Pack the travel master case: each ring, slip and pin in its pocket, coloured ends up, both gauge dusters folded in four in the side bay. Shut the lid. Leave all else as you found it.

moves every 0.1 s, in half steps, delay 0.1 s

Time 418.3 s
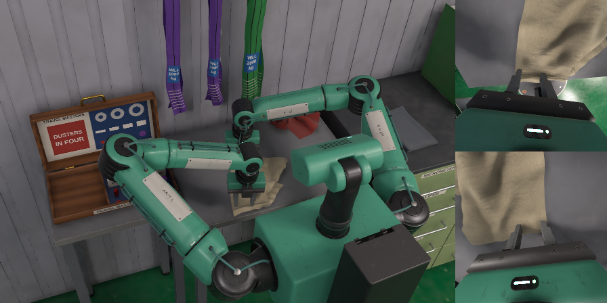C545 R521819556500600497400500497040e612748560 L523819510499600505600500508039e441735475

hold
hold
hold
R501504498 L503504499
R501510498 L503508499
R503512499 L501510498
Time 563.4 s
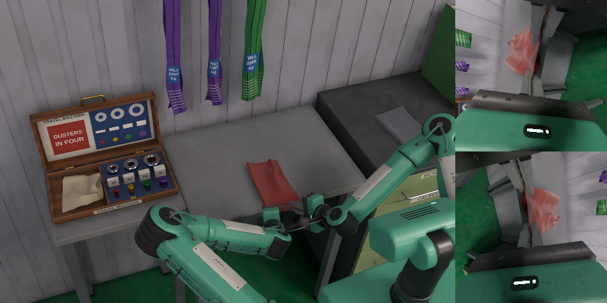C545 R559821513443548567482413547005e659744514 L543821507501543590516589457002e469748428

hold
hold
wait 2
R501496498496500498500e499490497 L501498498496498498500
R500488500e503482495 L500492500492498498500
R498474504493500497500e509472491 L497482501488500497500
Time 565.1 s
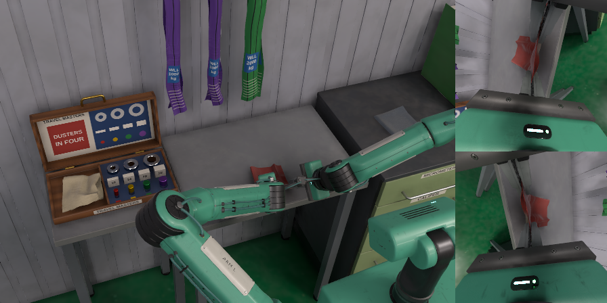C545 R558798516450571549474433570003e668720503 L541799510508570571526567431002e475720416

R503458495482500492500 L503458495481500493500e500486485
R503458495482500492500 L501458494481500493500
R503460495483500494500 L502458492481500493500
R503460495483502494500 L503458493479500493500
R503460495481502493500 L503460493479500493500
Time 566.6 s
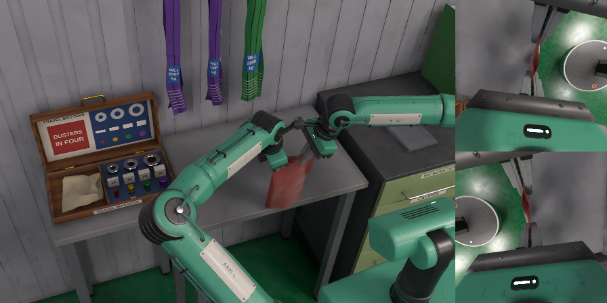C545 R561767510466594506466482592003e673714498 L544768503524593526534517408002e477715413

R508466484482500492500 L508466484481500493500
R508466484483500494500 L508466482483500494500e512494512
R506468483483500494500 L508468484483500494500e513494510
R507472485485500493500 L507470485485500495500
R504480491489500495500 L505478489489500495500
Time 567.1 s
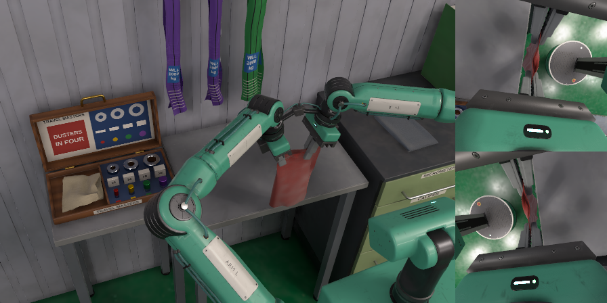C545 R563759506472596490465499594003e670714499 L546759499530595511535500406002e479714415

R502486492492500498500 L503486493493500497500
hold
hold
hold
R501498498
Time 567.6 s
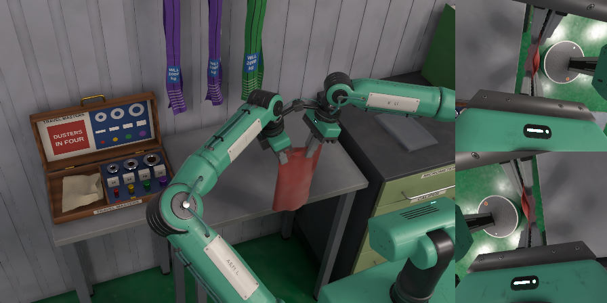C545 R563757505474595486465504594003e669714499 L547757498532595507535495406002e480714416

hold
L499500497
hold
hold
hold
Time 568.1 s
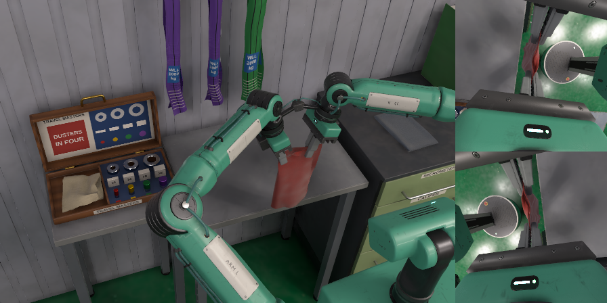C545 R563757505473595486465504594003e669714499 L546757498532595507535495406002e480714416

hold
hold
hold
hold
hold
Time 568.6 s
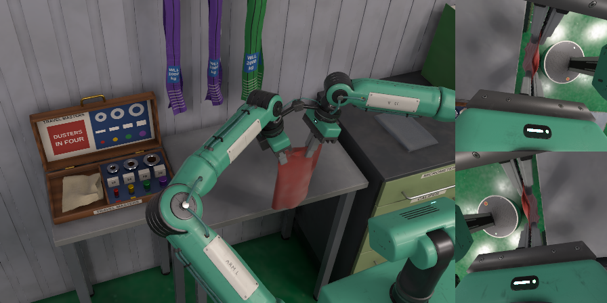C545 R563757505473595486465504594003e669714499 L546757498532595507535495406002e480714416

hold
B500501500
B502505500
B506513500
B510522500
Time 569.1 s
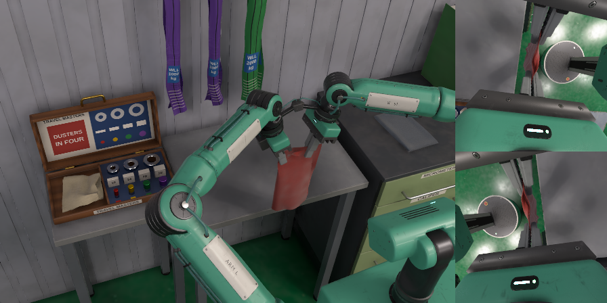C545 R562756505473595486465504594003e668714499 L545757498531595507535495406002e479714416

B514530500
B517538500
R499498497501500498500 B519544500
B522550500
B524555500
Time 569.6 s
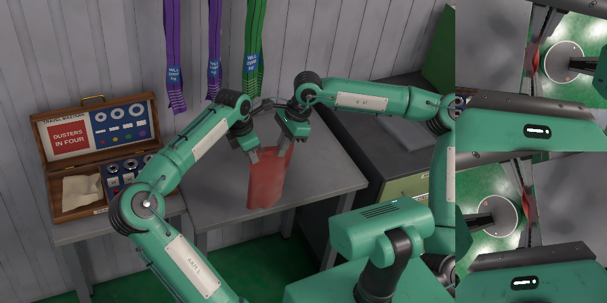C545 R541757505474596486465504594003e649714499 L524758499532595507535495406002e460714416

B526559500
B527561500
B529563501
B529564500
B528563500
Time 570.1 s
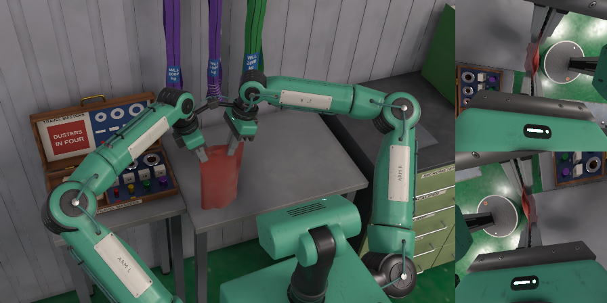C545 R505757505474596486465504594003e614714499 L488757499532595507535495406002e425714417

B527562500
B526559501
B524555500
B522549500
B520544500
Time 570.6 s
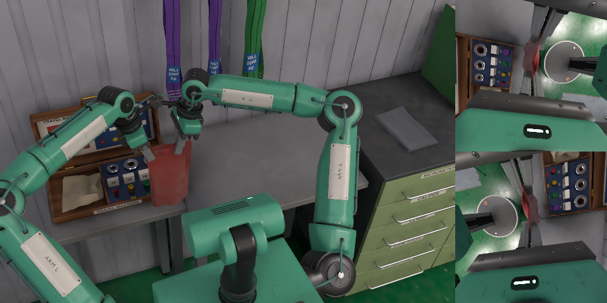C545 R470757505474596486465504594003e579714499 L452758499532595507535495406002e389714416

B517538500
B513530500
B510522500
B506514500
hold
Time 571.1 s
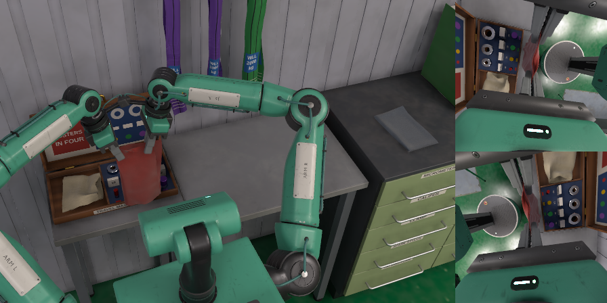C545 R451757505474596486465504594003e558714499 L434757499532594507535495406002e369714417

hold
hold
hold
hold
hold
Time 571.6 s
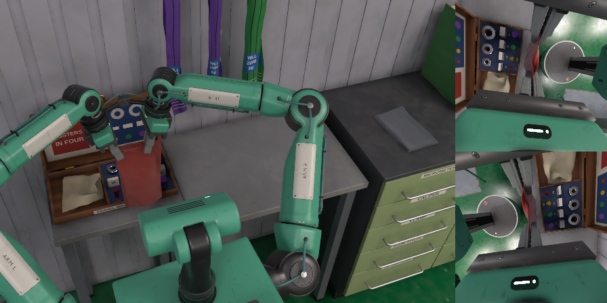C545 R451757505474596486465504594003e557714499 L434757499532595507535495406002e367714417

hold
hold
hold
hold
hold
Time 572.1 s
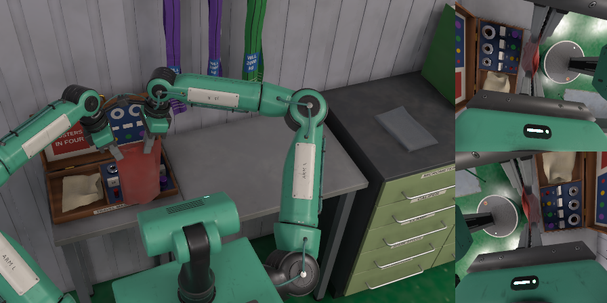C545 R451757505474596486465504594003e557714499 L434757499532595507535495406002e367714417

hold
R495498496 L495498496
R488498492 L488498492
R475498486 L475496486
R464498483 L464496483
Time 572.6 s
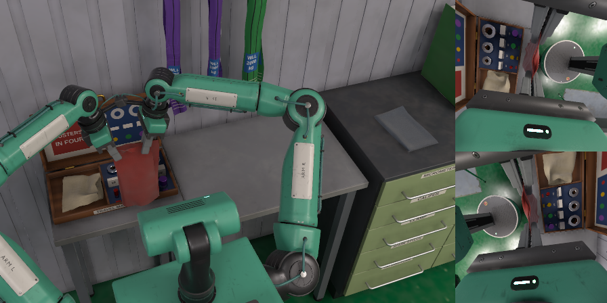C545 R449757505474596486465504594003e555714499 L432757498532595507535495406002e366715416

R455498479 L455496479e476510476
R451500477 L453498478e475510473
R451498477 L451496477e475512473
R453498478498502499500 L450496479e475512473
R453498478 L453496478e477514474
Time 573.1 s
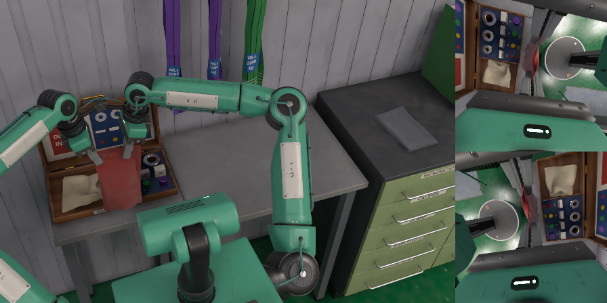C545 R436756499474596486465504594003e544712498 L419757493532595507535495406002e360717408

R453500478 L453496478498502499500e479514475
R455502479 L452498480e478516477
R454502481 L452500480e478516477
R452504480 L454504481e480516477
R451506482498500499500 L453504483e481516478
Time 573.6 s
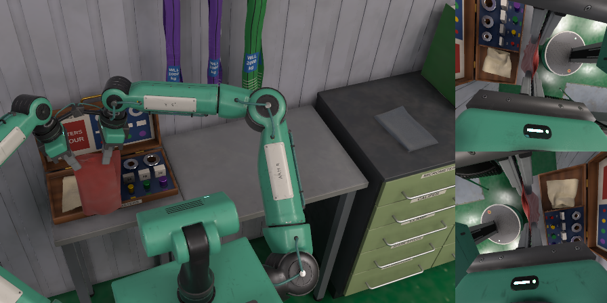C545 R423757494475596485466505594003e531711496 L406757488533594506534494406002e353721401

R453508483 L451506482498500499500e481516478
R455508483 L453508483
R457506484 L457506484
R463506485497500501500 L462504487
R474504490 L474502490
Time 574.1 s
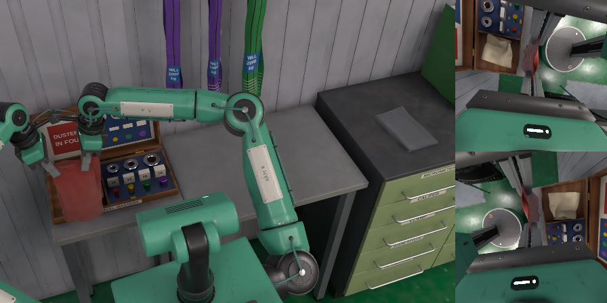C545 R410759489475596484466506594003e517713493 L393759483533594505534493406002e348725394

R485502493 L485502493
hold
L501498498
R503498499
hold
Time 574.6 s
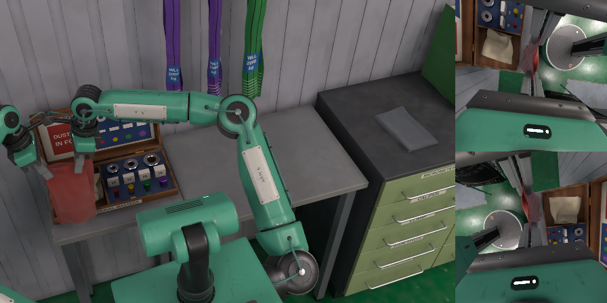C545 R406760488475595483466507594003e513714493 L389760482533594505534494406002e347727392

L503498499498500499500
hold
R505498498
R507498499
hold
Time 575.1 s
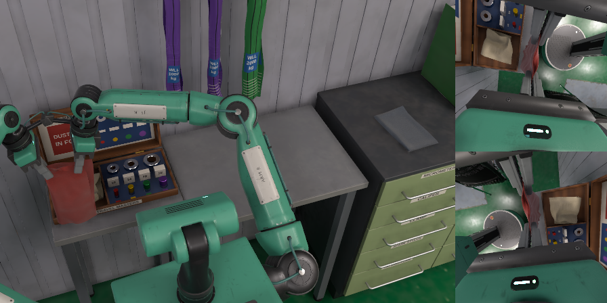C545 R406760488475595483466507594003e513714493 L389760482533594505534493406002e347727392

hold
L501496498
hold
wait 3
R504502500 L503502499
R506508501499500497500 L504508500
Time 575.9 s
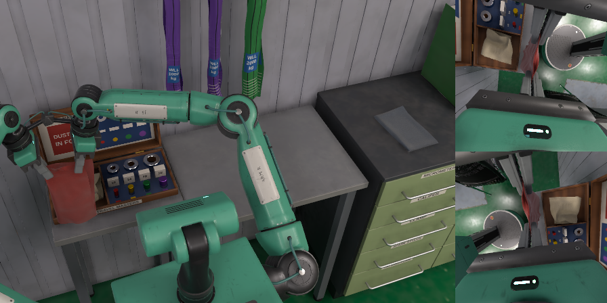C545 R407760488475595483466507594003e513714493 L389760482533594505534493406002e347727392

R508518502496500498500 L506516501496500498500e503502508
R508526502495500497500e498514508 L506524501494500499500
R509530504495500497500 L507528503494500499500
R508530506495500497500 L506530505495500497500
R505528513493500497500 L503528512493498497500
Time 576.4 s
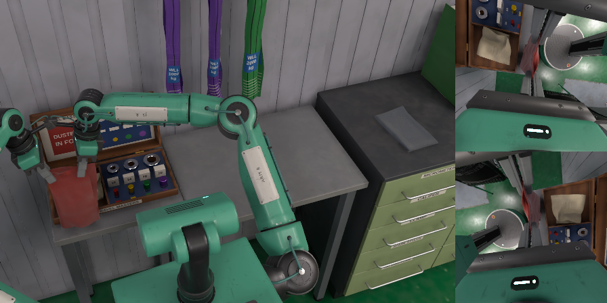C545 R408766489476595480466511593003e514717494 L390766483534594502534489407002e347728394

R501522522493500497500 L500522520490498498500
R496514527492500498500 L496510527490500498500
R495506531492500498500 L495504531493500497500
R492500532493500497500 L492500532493500497500e516502541
R491500529493500497500 L490500531493500497500e518500542
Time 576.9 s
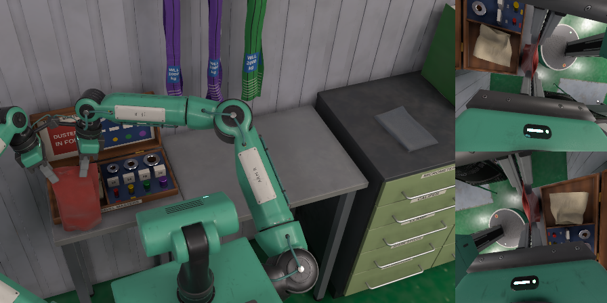C545 R406771496478594474466518592003e511723498 L389771489537593495534481408002e349730402

R491502529493500497500 L490500531494500499500
R492504532495500497500 L492504532496500500500
R491504533 L491506533496500498500
R491506533498500499500 L489506533498500499500
R490506531 L490506531
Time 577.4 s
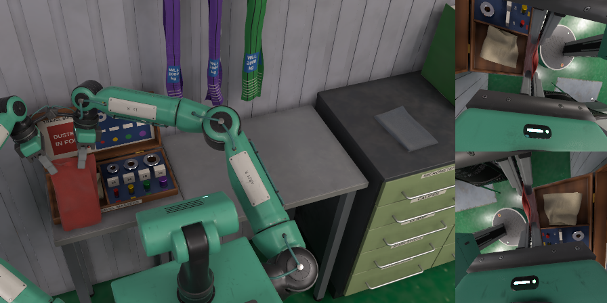C545 R403772504481593468467524591003e504729498 L386772498539592490533475409002e353731412

R490508531 L492506532500500500500e521506536
R492508532 L492508532
R492508532 L492510532
R492512532 L490512531
R491514529504500502500 L490514531502500501500
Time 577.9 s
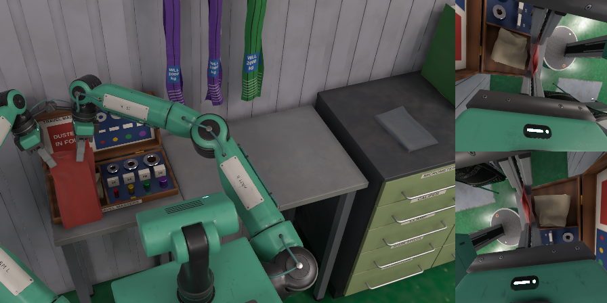C545 R400775514481593468467525591003e496735496 L383775507539591489533475409002e357733420

R491516529 L493516530504500502500
R493516530505500503500 L493514530505500503500
R493516530507500503500 L491516529507500503500e515510525
R494518528509500504500 L492518527509500504500e512508521
R494518522509500504500 L494516523511500505500
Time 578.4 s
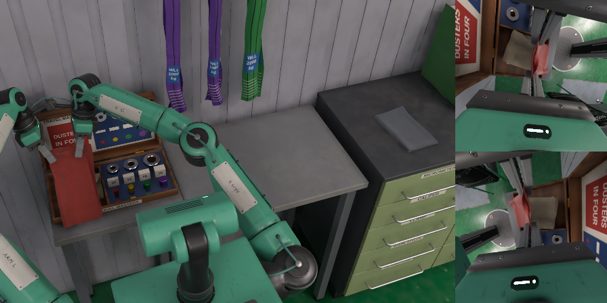C545 R397780522480594471466521592003e489741494 L379780516538592492533479408002e360736427

R496516518512500503500 L495516520511500505500
R498514514512500503500 L497514516512500503500
R499510513511500505500 L499512513512500503500
R500506509507500503500 L498506508507500503500
R503504503505500503500 L500504504504500502500
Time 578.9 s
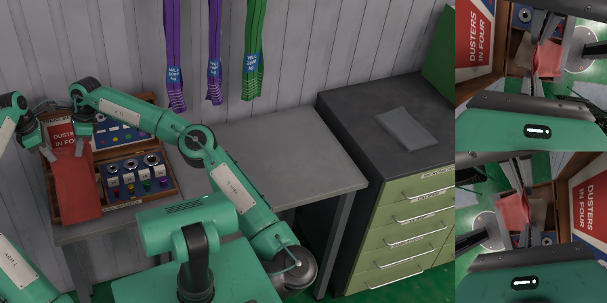C545 R395784528477595480466511593003e490742494 L377784521535594502534489407002e360738427

hold
L503498499502500501500
hold
hold
hold
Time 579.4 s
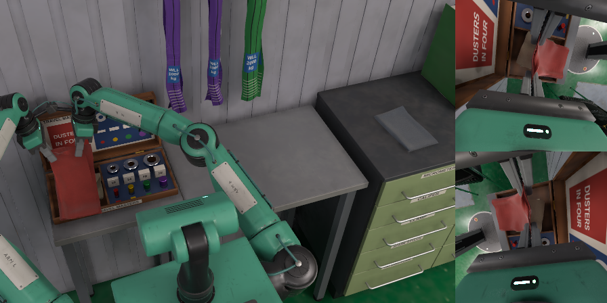C545 R394785528476595482466509594003e491742495 L377785522534594504534491406002e359738427

hold
L505498498
hold
L504496500
hold
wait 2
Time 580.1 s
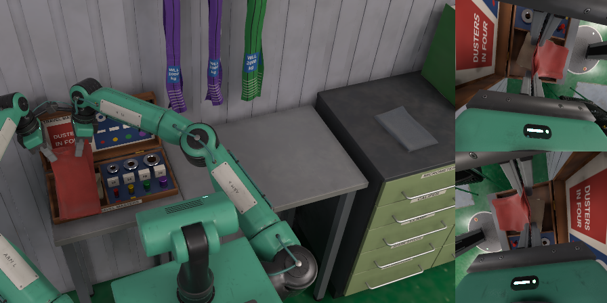C545 R394785528476595482466509594003e491742495 L378785522534594504534491406002e360738427

hold
R503496499
R502496501502500501500 L502496501502498501500
R501494503505500503500 L501492503505498503500
R502490505507500503500 L499488506507500503500
R501486507509500504500 L499488506509500504500
R500488509509500504500 L498488508509500504500
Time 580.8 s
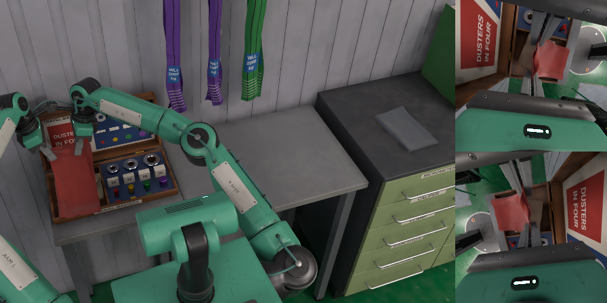C545 R394784529474596485466505594003e491741495 L377784523532594507535495406002e359738426

R498488508510500502500 L498488508510500502500
R498490508510500502500 L500488509510500502500
R499490506509500504500 L499488506509500504500e503492499
R502490505509500504500 L499488506509500504500
R502490505509500504500 L499490506509500504500
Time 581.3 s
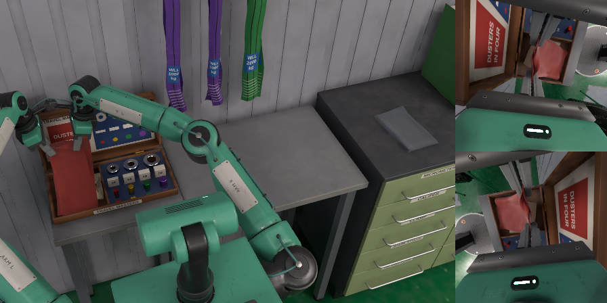C545 R393781532472596493466496594003e492738495 L376781526530594514535503406002e359736425

R502492505509500504500 L500494504510500502500
R502494505509500504500 L500494504510500502500
R501494503509500504500e499490497 L500492504509500504500
R502494501
R503494499504500502500 L503496499504500502500
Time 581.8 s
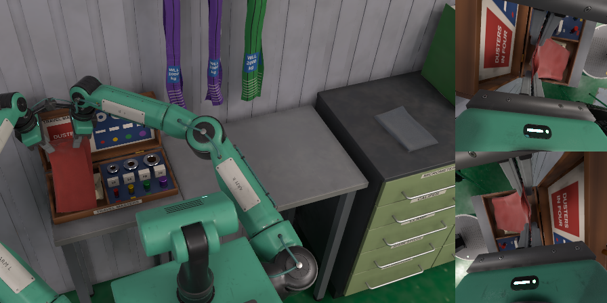C545 R392780534468595501466488593003e495735495 L375780527527594522534512407002e357735422

hold
hold
L503496499
hold
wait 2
R505502498 L503502499502500501500
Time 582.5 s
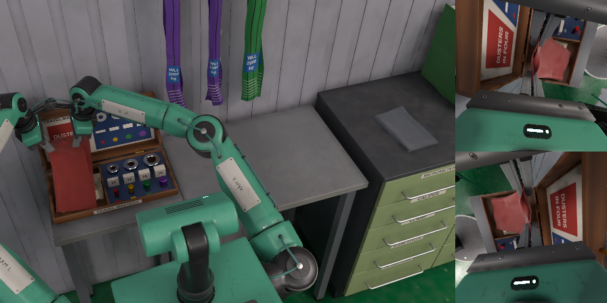C545 R392779534468595502466486593003e495734495 L375779528526594524534514407002e357735422

R505508498503500499500 L503506497
R503516497506500501500 L502514496504500502500
R503522495505500503500 L502522496505500503500
R504526495507500503500 L503528495508500502500
R504528495507500503500 L505530494508500502500e488508488
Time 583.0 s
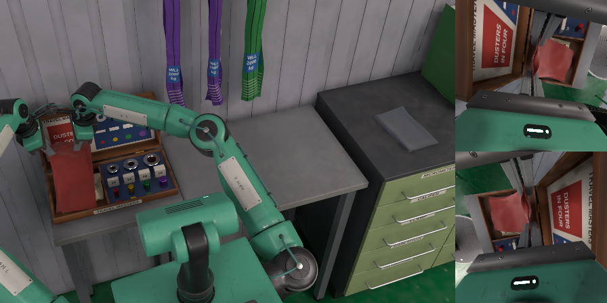C545 R392784533467594506466483593003e497734496 L375783527525593527534517408002e355736420

R504528491507500503500 L504528491507500503500
R505528489507500503500 L505526489509500504500
R506526487509500504500 L504528486509500504500
R506526483509500504500 L503526484510500502500
R507522479510500502500 L505522480510500502500
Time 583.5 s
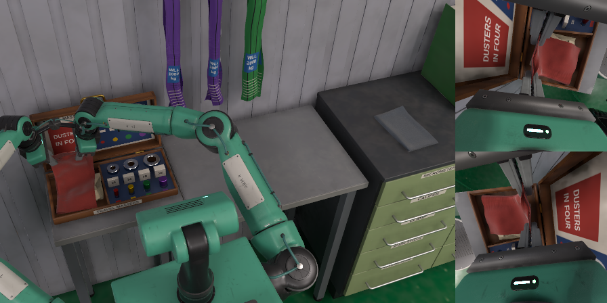C545 R392792531464592513467475591003e501732498 L376792525522591534533525409002e351738415

R509520480510500502500 L507518479509500504500
R508516477511498505500 L508514477511500505500
R510512478511500505500 L508512477512500503500
R510510478511500505500 L506510477512500503500
R508510477512500503500 L506510477511500505500e489498475
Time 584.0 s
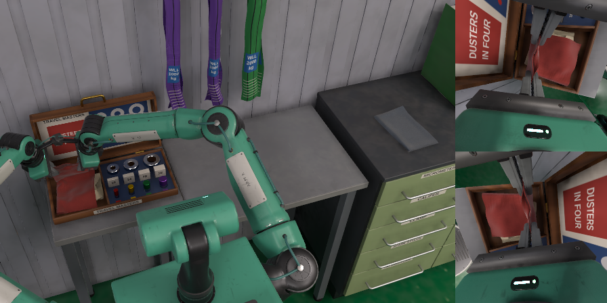C545 R394797525461590522468465588003e505728497 L377797519519588543532535412002e346740406

R508512477510500502500 L508510477511500505500
R510512478510500502500 L507510479511500505500
R509512480512500503500 L507514479509500504500
R508514482512500503500 L507512481510500502500
R508514482511500505500 L507514481512500503500
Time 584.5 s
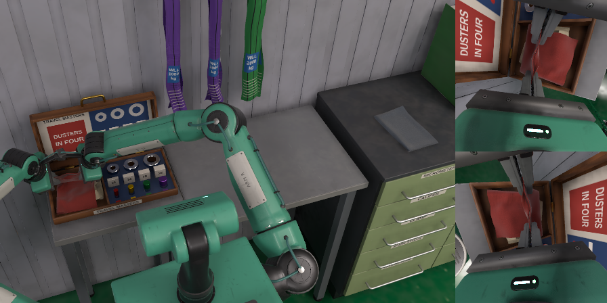C545 R395801520458586531469455584003e505721494 L379801514516585551531545416002e343740398

R508516484511500505500 L507514481512500503500
R508516484512500503500 L506514483511500505500
R508516484512500503500e486492483 L505516485511500505500
R509518485511500505500e493502497 L506518483512500503500e496504485
R509522486509500504500e495512506 L507520485512500503500e495504487
